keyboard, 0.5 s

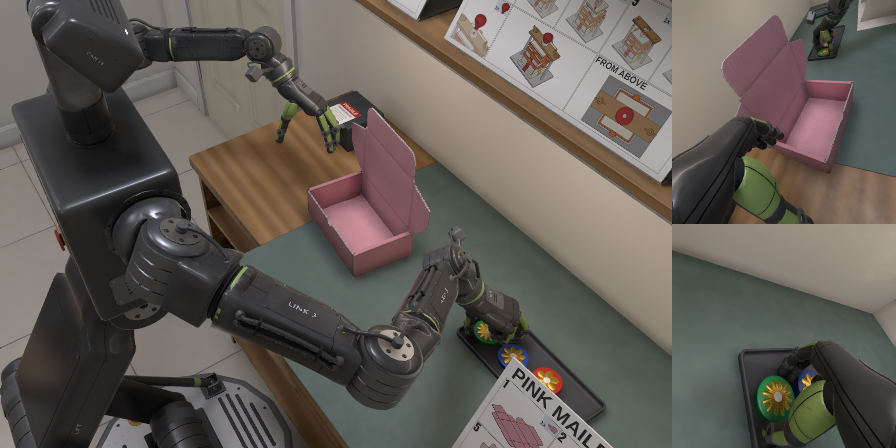R 285 1075 758, 0 100 1, 99 0 -13, 58, tips 15 7 124, 24 81 125, 6 80 125, -10 40 66, -21 39 60. L -73 939 1158, -7 97 -24, -96 0 27, 96, tips 15 11 123, 21 -104 124, 4 -105 126, -13 -106 122, -28 -104 103. Base. Camera 1893, -1 72 70, 100 1 0

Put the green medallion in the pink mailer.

R> a1 x24 thumb 1 24 -3 index -1 -9 -1 middle 0 -8 -2 ring 0 0 -4 little 1 0 -4
